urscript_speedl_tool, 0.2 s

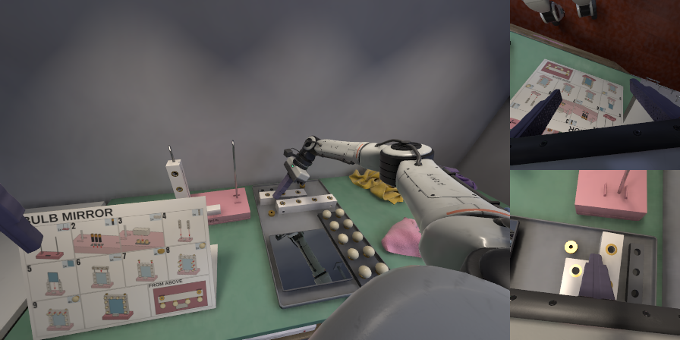R 92 504 575, -49 87 -8, -15 0 99, 0. L -329 186 92, 0 100 0, -80 0 -60, 128. Base. Head -37 33. Camera 566, 0 54 84, 100 0 0

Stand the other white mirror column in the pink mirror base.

speedl(in_tool([-0.006, 0.038, -0.056, 0.00, 0.00, 0.00]), a=5) # right
rq_move(175) # right
speedl(in_tool([0.000, 0.000, 0.000, 0.00, 0.00, 0.00]), a=5) # left
rq_move(0) # left
set_base([0.000, 0.000, 0.00])
set_head([0.00, 0.00])
